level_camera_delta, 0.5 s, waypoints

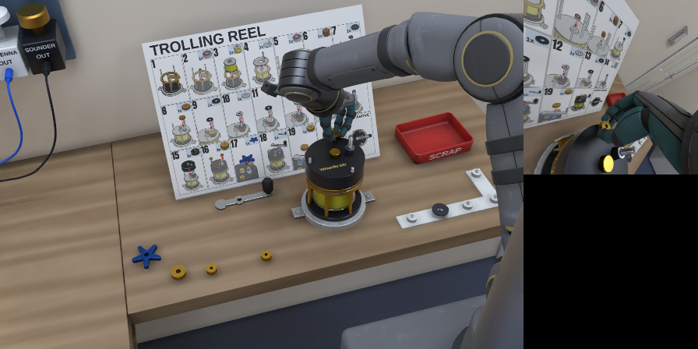R 93 695 797, 0 100 0, 68 0 73, 11, tips 13 26 104, 20 50 105, 6 50 105. Base. Camera 1658, -4 70 71, 100 6 0

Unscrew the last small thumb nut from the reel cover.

R500501499499370501489t500514495i498495498m500493497 B500500500
